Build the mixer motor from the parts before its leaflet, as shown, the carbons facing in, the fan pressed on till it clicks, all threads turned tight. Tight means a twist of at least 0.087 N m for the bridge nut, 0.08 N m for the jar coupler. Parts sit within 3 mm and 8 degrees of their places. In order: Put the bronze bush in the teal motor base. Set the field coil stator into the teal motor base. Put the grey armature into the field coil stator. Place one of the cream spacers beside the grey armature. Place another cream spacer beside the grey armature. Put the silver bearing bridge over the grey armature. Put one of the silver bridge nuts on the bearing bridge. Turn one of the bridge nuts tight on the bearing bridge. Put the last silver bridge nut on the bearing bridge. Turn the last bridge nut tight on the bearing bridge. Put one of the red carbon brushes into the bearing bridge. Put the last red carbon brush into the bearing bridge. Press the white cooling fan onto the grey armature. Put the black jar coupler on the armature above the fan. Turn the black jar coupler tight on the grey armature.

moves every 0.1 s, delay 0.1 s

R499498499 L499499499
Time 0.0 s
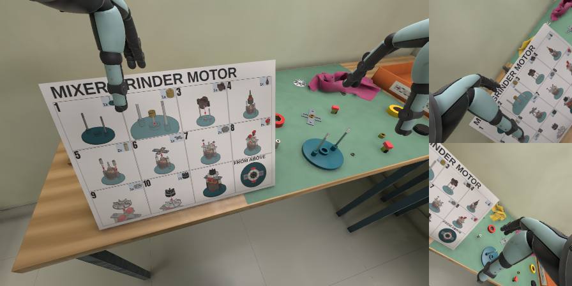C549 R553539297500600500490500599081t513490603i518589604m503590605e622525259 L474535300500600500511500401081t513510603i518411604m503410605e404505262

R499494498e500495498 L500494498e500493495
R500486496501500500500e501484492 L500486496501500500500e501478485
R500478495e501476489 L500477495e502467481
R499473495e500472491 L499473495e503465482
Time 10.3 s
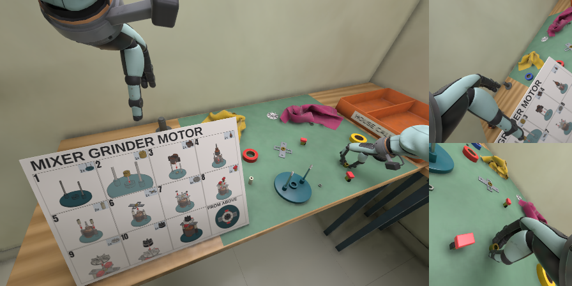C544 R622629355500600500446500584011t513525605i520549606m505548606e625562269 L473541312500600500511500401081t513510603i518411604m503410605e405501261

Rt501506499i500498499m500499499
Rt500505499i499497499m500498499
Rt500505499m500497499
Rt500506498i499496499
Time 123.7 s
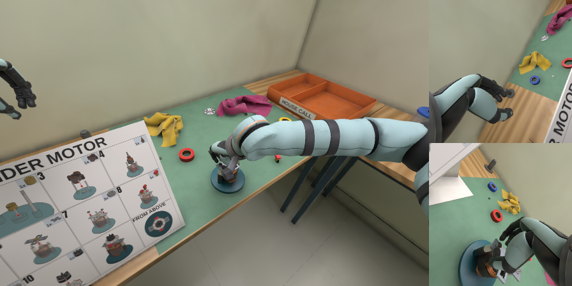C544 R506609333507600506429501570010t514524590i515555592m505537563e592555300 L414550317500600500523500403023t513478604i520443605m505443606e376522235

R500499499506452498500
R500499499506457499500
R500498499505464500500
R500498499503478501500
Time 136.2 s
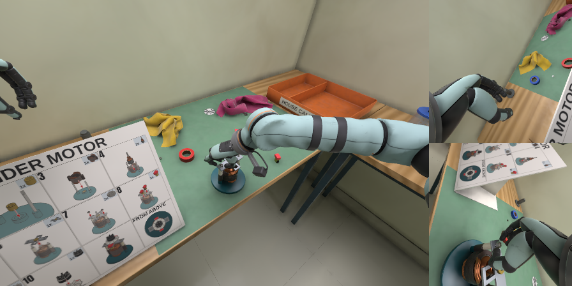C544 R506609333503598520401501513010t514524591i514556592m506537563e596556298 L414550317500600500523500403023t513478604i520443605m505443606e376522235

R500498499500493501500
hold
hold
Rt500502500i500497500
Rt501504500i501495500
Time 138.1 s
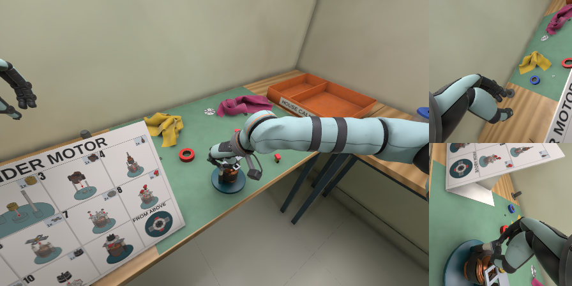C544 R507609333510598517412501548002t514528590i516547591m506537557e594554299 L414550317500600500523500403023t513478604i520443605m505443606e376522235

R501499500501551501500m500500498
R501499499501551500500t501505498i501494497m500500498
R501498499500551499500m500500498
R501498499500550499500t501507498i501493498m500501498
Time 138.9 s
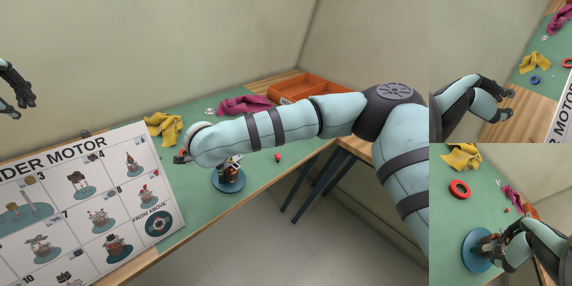C544 R508609333518598494530500595001t514528590i516545591m506538553e564542307 L414550317500600500523500403023t513478604i520443605m505443606e376522235

R501499498500508499500
hold
R501499499
Rt501506497i501496497
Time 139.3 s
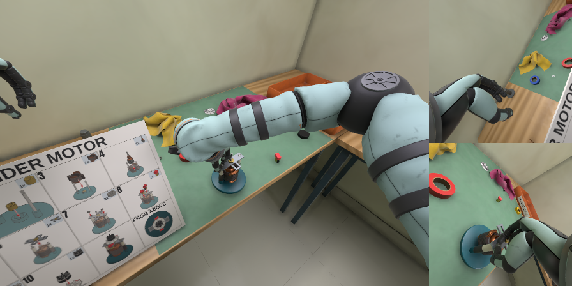C544 R508609333517598491549500587001t514527590i516545591m506538553e559539306 L414550317500600500523500403023t513478604i520443605m505443606e376522235

Rt500502499i500498499
Rt500499500i500501500
Rt500498500i500501500
Rt500498500i500502500
Rt500497500i499502500
Rt500495500i499508500m500499501
Rt500496500i498510500m500499505
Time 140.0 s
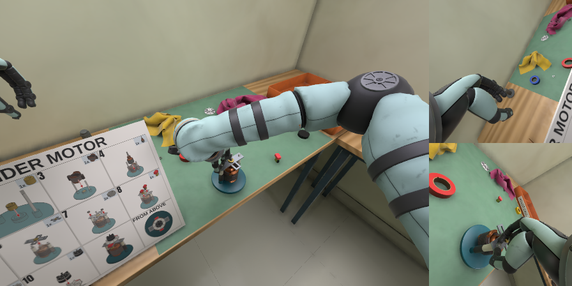C544 R508609333517598491549500587006t514524590i515547591m506538553e559539306 L414550317500600500523500403023t513478604i520443605m505443606e376522235

Rt501500500i499510500m500498506
Ri499507500m500499506
R501499499500497500500m500500505
R501498499500484500500m499500504
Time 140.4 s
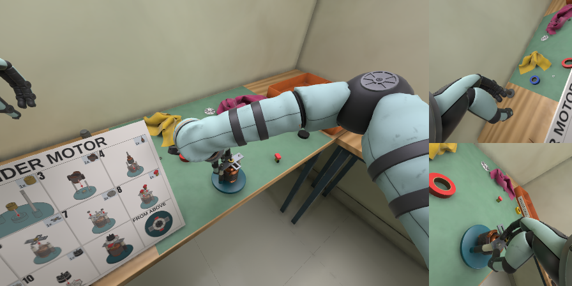C544 R508609332518598491549500587012t514522590i514558591m506536558e559539306 L414550317500600500523500403023t513478604i520443605m505443606e376522235

R501498500500468500500i500500501
R501499499500458501500i500497501
R501499499500454501500i500496500
R501498499500450500500
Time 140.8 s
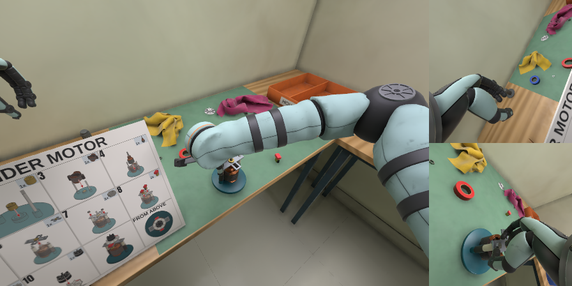C544 R508609333520598500499500600011t515523590i514558592m505536562e575548306 L414550317500600500523500403023t513478604i520443605m505443606e376522235

R500498499500447500500i500498500
R500499499500446501500
R501499499500446501500
R501499499500448501500
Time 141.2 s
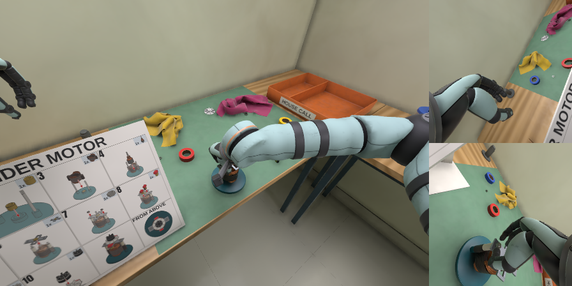C544 R507609333515598514427501569010t515523590i514556592m505536562e592555300 L414550317500600500523500403023t513478604i520443605m505443606e376522235

R500499500500451502500
R499498500500455502500
R500498500500462501500
R500499499500478501500
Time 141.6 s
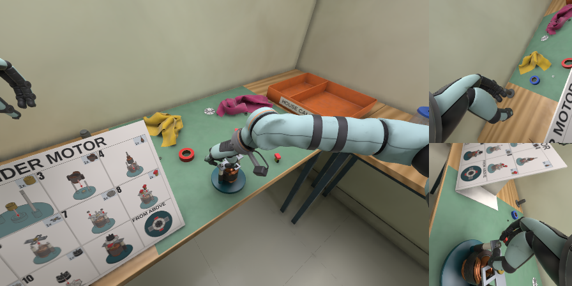C544 R506609333503598520401501511010t515523590i514556592m505536562e596556298 L414550317500600500523500403023t513478604i520443605m505443606e375522235

R500498499499493501500
R500498499
hold
Rt500502501i500497500
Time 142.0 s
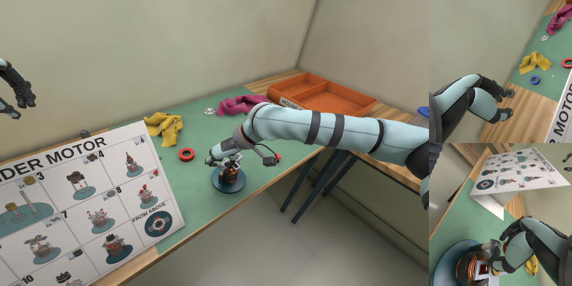C544 R506609333498598520400500491010t515523590i514556592m505536562e596558298 L414550317500600500523500403023t513478604i520443605m505443606e376522235

Rt500504501i501495500
Rt500504500i501495500
Ri501494500
Rt500502500i500494500
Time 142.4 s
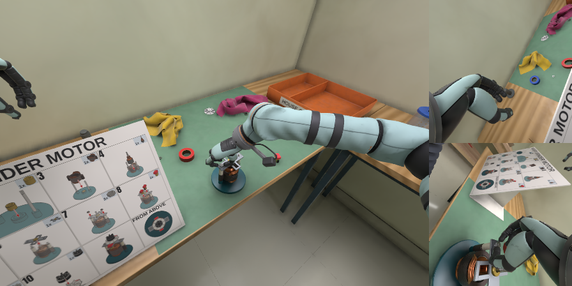C544 R506609333498598520400500491005t515526591i515552592m505536562e596558298 L414550317500600500523500403023t513478604i520443605m505443606e376522235

Rt500497500
Ri501494499
Rt500499499i500498499
Rt500504498i500497498m500501500
Rt501507497i501495496m501500498
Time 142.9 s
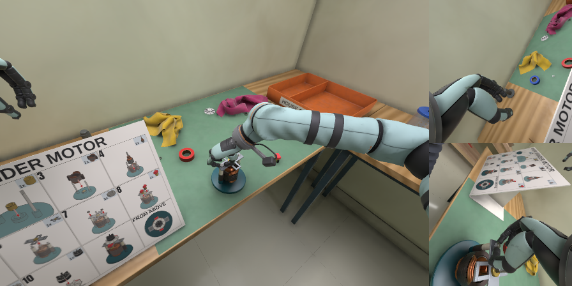C544 R506609333498598519400500491004t515525591i516546592m505536562e596558298 L414550317500600500523500403023t513478604i520443605m505443606e376522235

Ri501494496m501500497
Rt500502499i500497498
R501498498501502500500t500501500i500498499m500500497
R501498499501513500500
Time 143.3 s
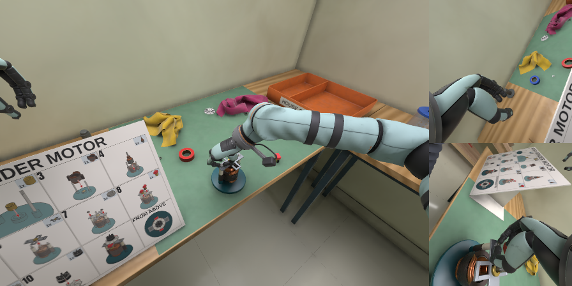C544 R506609333498598520400500492001t515527589i516546591m506536559e596558298 L414550317500600500523500403023t513478604i520443605m505443606e376522235

R502499499500526500500m500500497
R502499499500535500500
R502499499500539500500t501503499i501496498m500500498
R502499499500541501500i501495498m500500498
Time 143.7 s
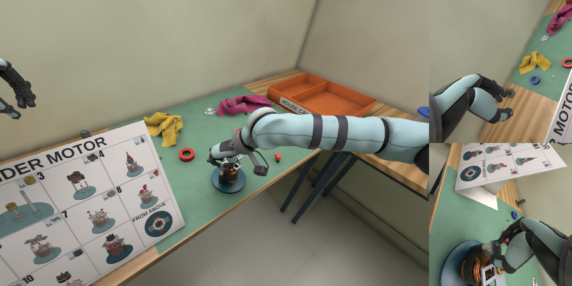C544 R507609333506598519403501526002t514527590i516546591m506536556e596554298 L414550317500600500523500403023t513478604i520443605m505443606e376522235

R502499499500544501500t501504498i501495497
R502499498500546500500t501505498i501494497m500501498
R501498498501546499500t501506498i501494497
R501498498501546499500
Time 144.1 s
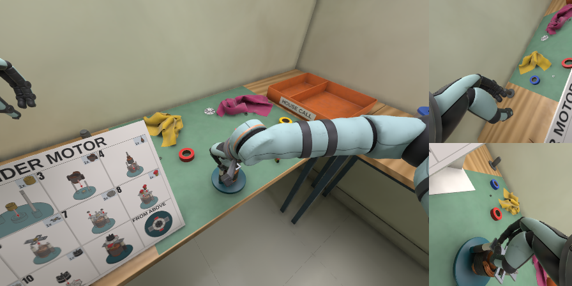C544 R508609333515598511440500580001t515527589i516546591m506536554e588553301 L414550317500600500523500403023t513478604i520443605m505443606e376522235

R501499498500545499500t501507498i501492497m500501499
R501499498500543499500
R501499498500540499500
R501499498500536499500
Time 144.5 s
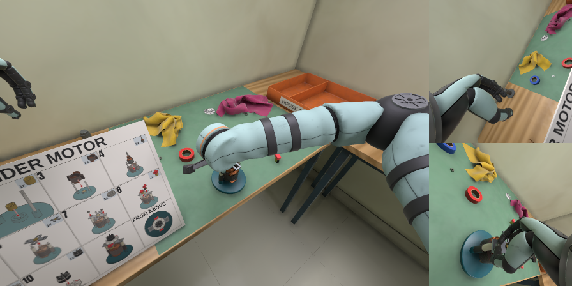C544 R508609333519598498512500599001t514528590i516545592m506538553e568544306 L414550317500600500523500403023t513478604i520443605m505443606e376522235

R501499498500532499500
R501499498500519499500
hold
R501499499499501499500
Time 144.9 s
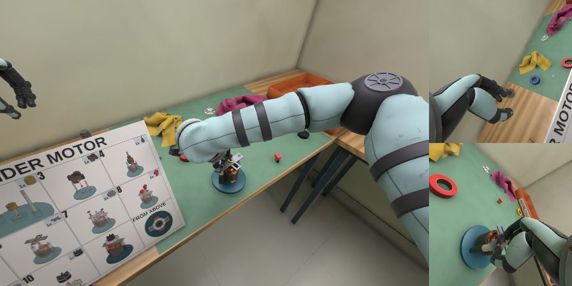C544 R508609332517598492547499588001t514528590i516545592m506538553e560539306 L414550317500600500523500403023t513478604i520443605m505443606e376522235

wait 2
Rt502506498i501494497
Rt500502499i500498499
Rt500499500i500501500
Rt500498500i500501500
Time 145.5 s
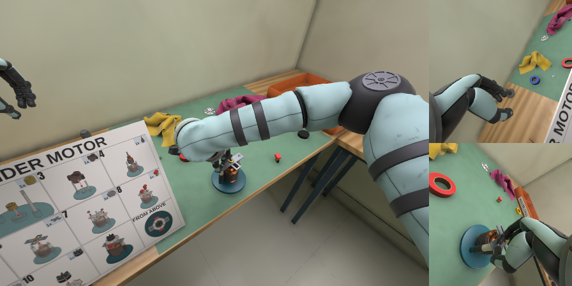C544 R508609332518598491548500588002t513527590i516546592m506538553e559539306 L414550317500600500523500403023t513478604i520443605m505443606e376522235

Rt500498500i500502500
Rt500497500i499502500
Rt500495500i499508500m500500501
Ri499511500m500499505
Rt501499500i499511499
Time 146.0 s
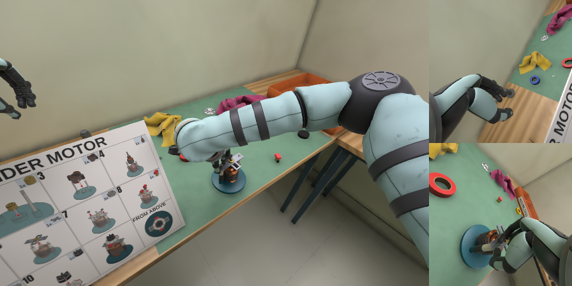C544 R508609332518598491548500588007t513523590i515548592m506538553e559539306 L414550317500600500523500403023t513478604i520443605m505443606e376522235

Rt501502500m500500505
R501499499500497501500i500502500m499500505
R501499499500483501500i500498501m499500505
R501498499500468500500i500497501m500499504
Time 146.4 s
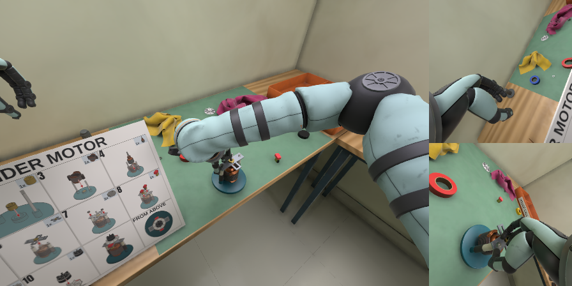C544 R508609332518598492542500591012t514523590i514559591m505537560e562541306 L414550317500600500523500403023t513478604i520443605m505443606e376522235

R501498499500457500500i500497500m500500502
R501499499500452500500i500498500
R501499499500448501500
R500499499500445501500
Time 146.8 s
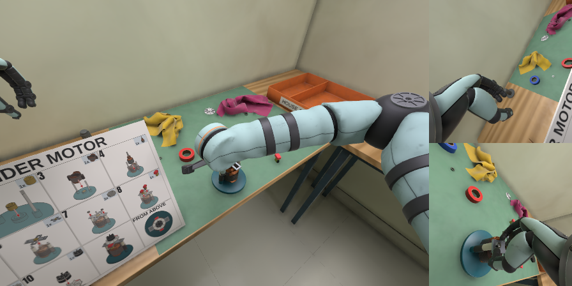C544 R508609333520598504477501597010t514523590i514556592m505537563e581551304 L414550317500600500523500403023t513478604i520443605m505443606e376522235

R500499499500444501500
R500498499500445501500e533506485
R500498499500447501500
R500498499500449502500
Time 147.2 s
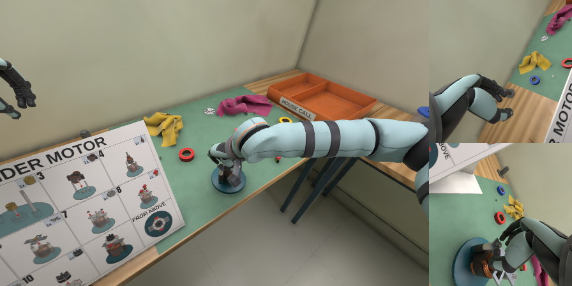C544 R507609333513598516417502556010t514523590i514555592m505537563e593555299 L414550317500600500523500403023t513478604i520443605m505443606e375522235

R500498500500454502500
R500499500500461502500
R499499499500477502500
hold
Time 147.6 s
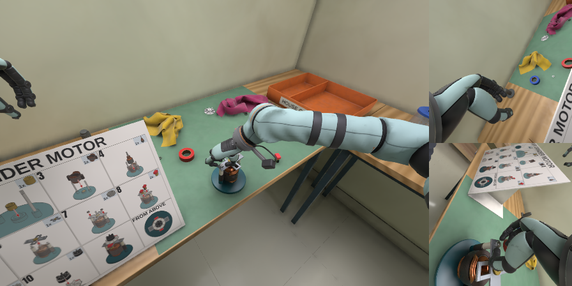C544 R506609333497598520401500486010t514523590i514556592m505537563e596559298 L414550317500600500523500403023t513478604i520443605m505443606e376522235

R500498498499499500500
hold
R501499499
Rt500502500i500497500
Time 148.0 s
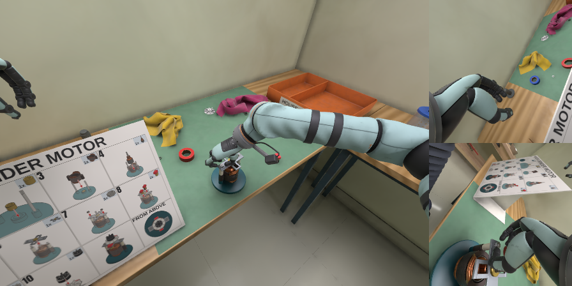C544 R506608333496598519401499483010t514523590i514556592m505537563e595559298 L414550317500600500523500403023t513478604i520443605m505443606e376522235

Rt501504500i501495500
Ri501495500
Rt500503500i501495500
Rt500502500i501495500
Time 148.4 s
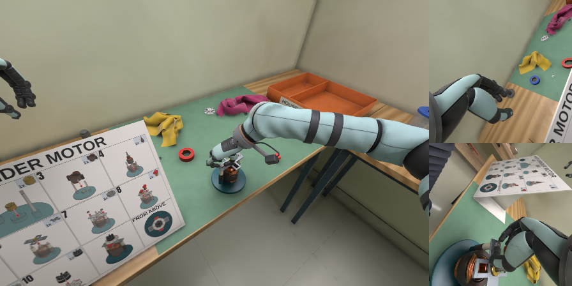C544 R506609333496598519401499483005t515527590i515551592m505537563e595559298 L414550317500600500523500403023t513478604i520443605m505443606e376522235

Rt499497500i500495500
Rt500497500i500495500
Rt500500499i500499499
Rt501505498i501497497m500500498
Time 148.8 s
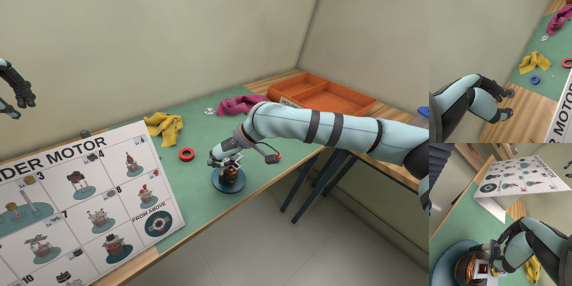C544 R506608333496598519401500483004t515525590i516546592m505537563e595559298 L414550317500600500523500403023t513478604i520443605m505443606e376522235

Rt501508497i501494496m500500497
R501498499501502500500t501507497
R501498499501514500500t500507498i501493497m500500497
R501499499500528500500
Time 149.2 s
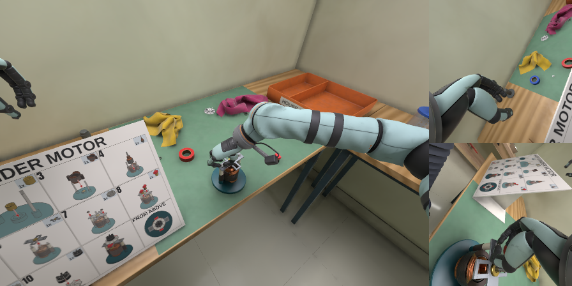C544 R506609333499598520400500493001t515528589i516546591m505537560e596557298 L414550317500600500523500403023t513478604i520443605m505443606e376522234

R502499499500536500500t501507498i502492496m500500497
R502499499500539500500
R501499499500543500500
R501499498500546500500m500500498
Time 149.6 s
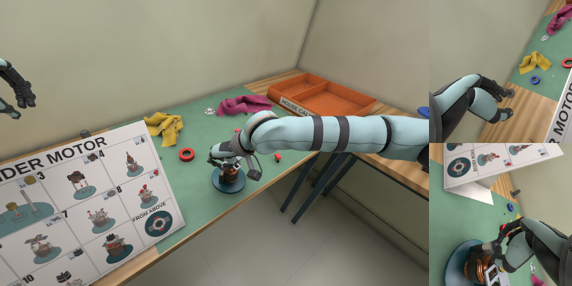C544 R507609333510598517413501550000t513529590i519545591m505537557e594552299 L414550317500600500523500403023t513478604i520443605m505443606e376522235

R502499498500547500500
R502499498500548500500
R501499499501548500500t503507497i498493496m500500498
R501499499501547499500
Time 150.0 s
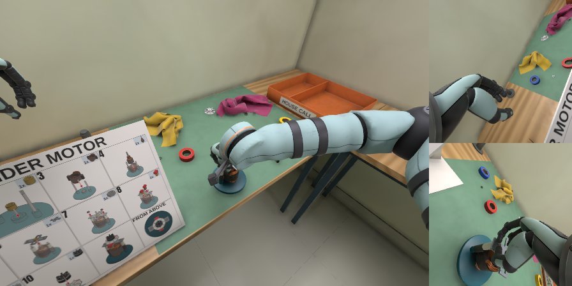C544 R508609333517598507460501592000t513529590i519545591m505537555e586550303 L414550317500600500523500403023t513478604i520443605m505443606e376522235

R502499498500544499500
R502499498500541499500t503507497i501493496m500501499
R502499498500538499500
R501498498500533498500
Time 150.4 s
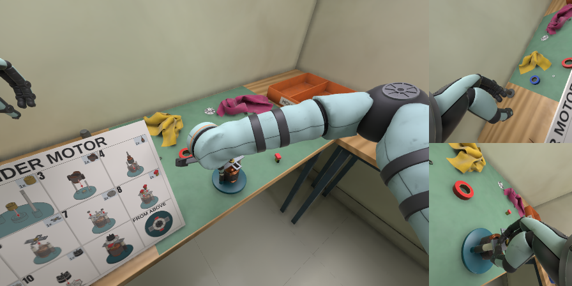C544 R508609332518598495525500597000t514529590i516545591m505537553e568543306 L414550317500600500523500403023t513478604i520443605m505443606e376522235

R501498499500520498500
hold
hold
Rt502505498i501495497
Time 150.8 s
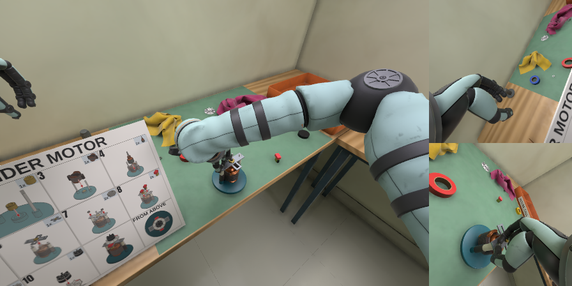C544 R508609332517598491548500588001t514528590i516546592m505538553e559538306 L414550317500600500523500403023t513478604i520443605m505443606e376522235

Rt501502499i501498499
Rt500499500i500501500
Rt500499500
R501499499t500498500i499502500
R501499499500500500500t500497500i499503500
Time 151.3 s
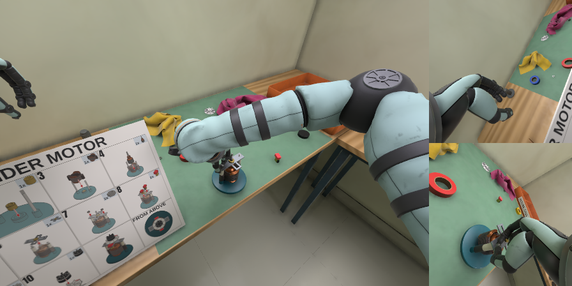C544 R508609332517598491547500588002t514527590i516546592m505538553e559538306 L414550317500600500523500403023t513478604i520443605m505443606e376522235

Rt500494500i499509500m500500501
Rt500496500i498511500m500499505
Rt500499500i498512500m500498506
Rt501501500i498511501m500499506
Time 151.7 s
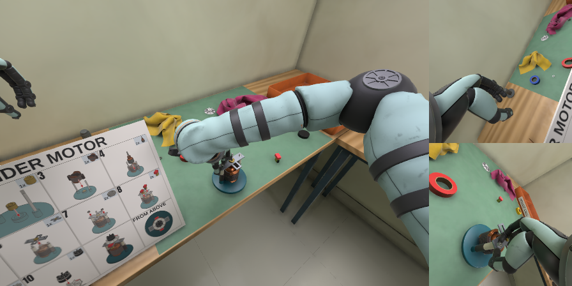C544 R508609332517598491547500588009t514522590i516550590m505537555e559539306 L414550317500600500523500403023t513478604i520443605m505443606e376522235

R503498500500497500500i498510502m500500505
R502498500499484500500i500501501
R500498499499469500500i500497501
R500499499500459500500i501495500
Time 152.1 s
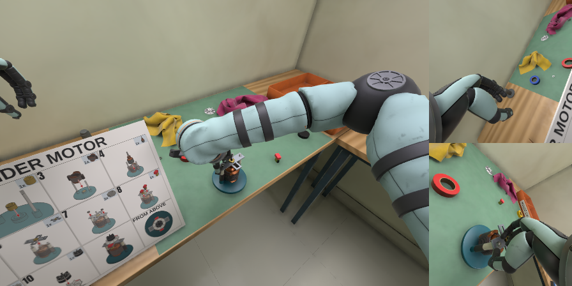C544 R508609332519598493531500595012t515523590i514560592m505536562e566542306 L414550317500600500523500403023t513478604i520443605m505443606e376522235

R501499499501454501500
R501498499500451501500
R501498499500448500500i500499500
R500499499500446501500
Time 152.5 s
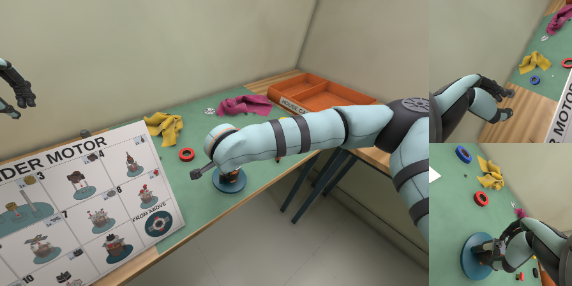C544 R508608333519598505470501596010t515523590i515556592m505537562e580550304 L414550317500600500523500403023t513478604i520443605m505443606e376522235

R500499498500447501500
R500498499500449501500
R500499499500451502500
R500499499500456502500t500500501
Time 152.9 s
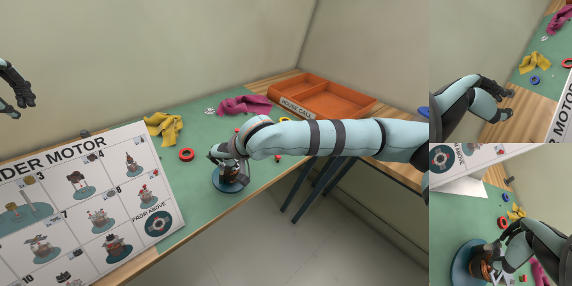C544 R507608333511598518411502545010t515523590i515555592m505537562e595555299 L414550317500600500523500403023t513478604i520443605m505443606e375522235

R499498500500463502500
R499498500500478501500
hold
hold
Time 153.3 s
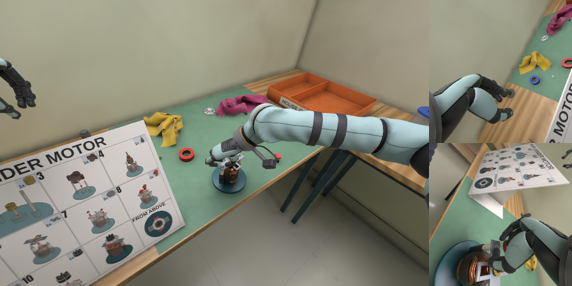C544 R507609333499598520400500493010t515523591i515555592m505537562e596557298 L414550317500600500523500403023t513478604i520443605m505443606e376522234

hold
Rt500505500i500495500
hold
Ri501495500
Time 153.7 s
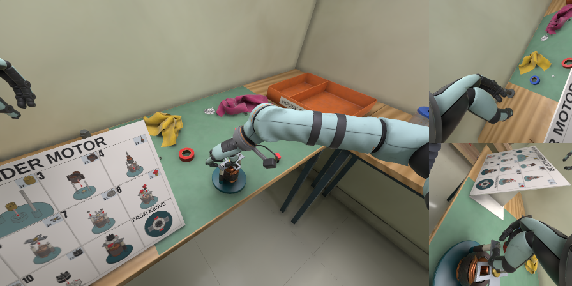C544 R507609333499598520400500493006t515526591i515552592m505537562e596557298 L414550317500600500523500403023t513478604i520443605m505443606e376522235

Rt500498500i501495500
Ri501495500
Ri500495500
Ri500495500
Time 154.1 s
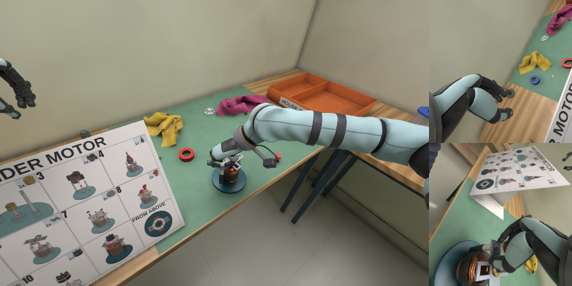C544 R507609333499598520400500493004t514525591i516547592m505537562e596557298 L414550317500600500523500403023t513478604i520443605m505443606e376522235

Rt500501499i500499499
Rt501504498i501498498m500500499
Rt501507497i501495496m500500497
Rt501508497i501493496
Rt500506498m500500497
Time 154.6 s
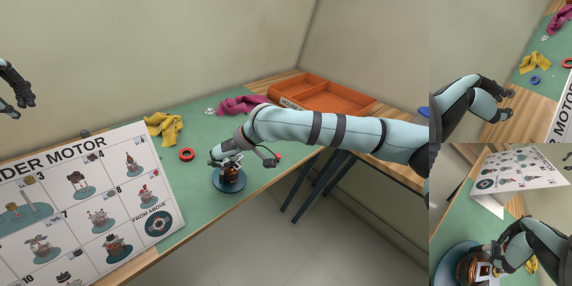C544 R506609333499598520400500493002t515527590i516546592m505537560e596557298 L414550317500600500523500403023t513478604i520443605m505443606e376522235

R501499499500507500500t501507498i502492496m500500497
R502499499500520500500
R502499499500531500500t500507497m500500497
R501499499500536500500
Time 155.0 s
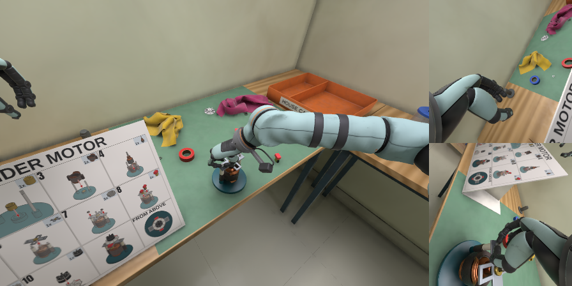C544 R507609333503598520401500514000t515528590i518545592m505537557e597555297 L414550317500600500523500403023t513478604i520443605m505443606e376522235

R502499499500540500500
R502499500500543501500t502507498i498492496m500500498
R502499500500544501500
R502499500500545500500
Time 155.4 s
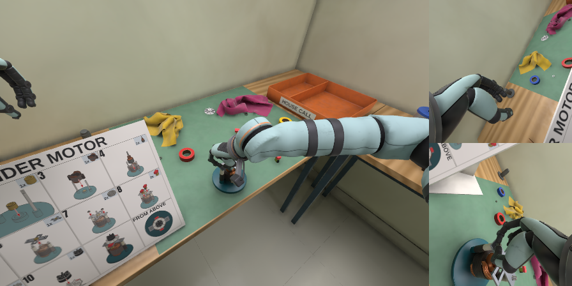C544 R508609333515598512434501575000t514529590i521542591m505537554e590552301 L414550317500600500523500403023t513478604i520443605m505443606e376522235

R502499501501546500500t502508497i497495497m500501499
R503499501501546500500t501506498m500501499
R503499500500544500500t501506497e459482509
R503499500500541500500
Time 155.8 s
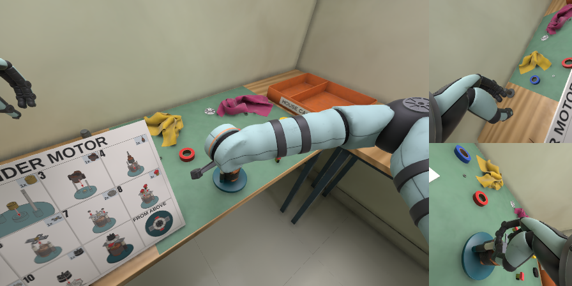C544 R509609333519598500497500600000t514532589i519539589m505538553e574546306 L414550317500600500523500403023t513478604i520443605m505443606e376522235

R503498499500538500500t501507497i498495498
R503497499500535500500
R502497499500526500500
R502498499500512500500t502508497i500494496
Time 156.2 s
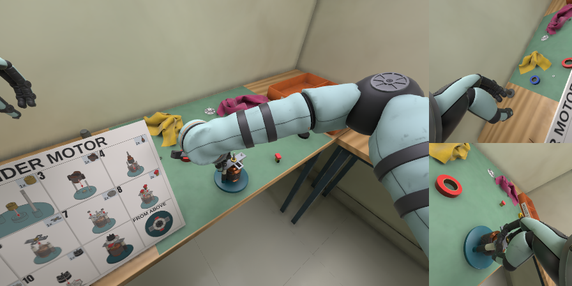C544 R509609332518598491546500589000t514533590i518539590m505538553e560538306 L414550317500600500523500403023t513478604i520443605m505443606e376522235

hold
hold
hold
hold
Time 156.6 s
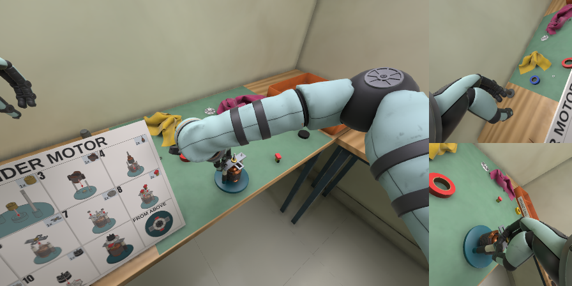C544 R509608332518598491548499588000t513533590i517539591m505538553e559538306 L414550317500600500523500403023t513478604i520443605m505443606e376522235

Rt502507497i501495496
Rt502501499i500504499m500499504
Rt501494501i498513501m500498507
Rt501491502i498516501m500499505
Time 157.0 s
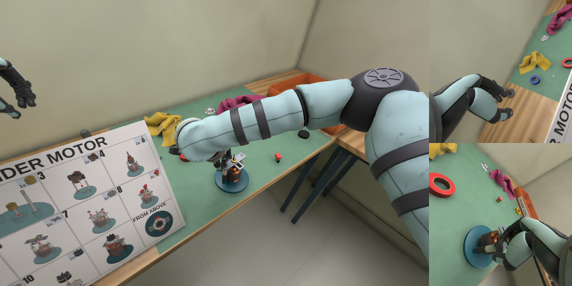C544 R509608332518598491548499588000t514532590i517543590m505536556e559538306 L414550317500600500523500403023t513478604i520443605m505443606e376522235

Rt501492501m500500505
Rt500495500i498510501m500501504
Ri499503500
Ri499500500
